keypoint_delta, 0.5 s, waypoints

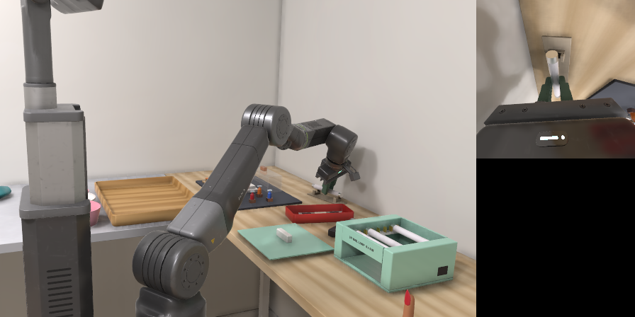R 316 444 1600, -6 84 53, -79 29 -54, 14. Base. Camera 480, 1 21 98, 100 -3 0

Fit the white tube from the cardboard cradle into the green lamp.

R524437323491508487513498504 B500500500
